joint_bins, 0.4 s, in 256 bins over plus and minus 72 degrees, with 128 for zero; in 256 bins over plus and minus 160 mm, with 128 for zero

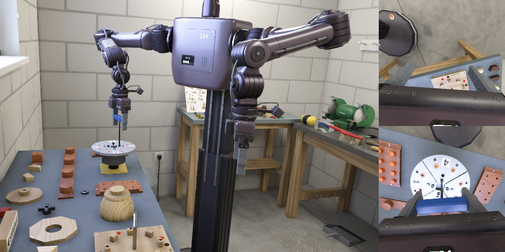R joints 74 79 -95 139 -78 -18 166, 280 -266 199, 0 0 -100, 30 95 0, 79. L joints 121 68 -133 105 -73 7 66, 439 380 253, 0 0 -100, 84 54 1, 110. Torso joints 913. Base. Camera 1192 745 552, -79 -56 -25, -59 80 7

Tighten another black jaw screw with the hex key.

128 129 130 129 126 130 90 161 128 128 128 128 128 128 128 255 128 128 128 128
